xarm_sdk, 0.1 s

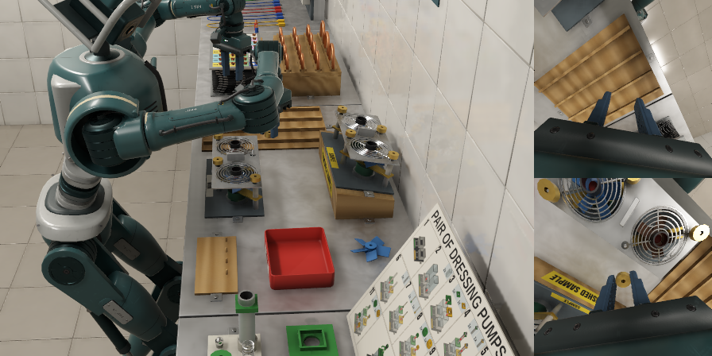R 417 58 134, 0 -2 -100, -70 71 -1, 25. L 347 350 177, -1 0 -100, -66 75 1, 42. Base. Camera 223 -1543 942, 10 86 -51, 99 -12 0
right.set_servo_cartesian([417.3, 57.8, 134.4, -179.2, -0.6, -135.3])
right.set_gripper_position(191)
left.set_servo_cartesian([347.3, 350.5, 177.0, 179.5, -0.2, -138.5])
left.set_gripper_position(321)
base.move(0.0, 0.0, 0.0)

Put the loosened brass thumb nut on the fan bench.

right.set_servo_cartesian([451.8, 75.2, 105.5, -179.1, 0.4, -156.7])
right.set_gripper_position(0)
left.set_servo_cartesian([347.2, 350.7, 176.8, 179.6, -0.2, -138.5])
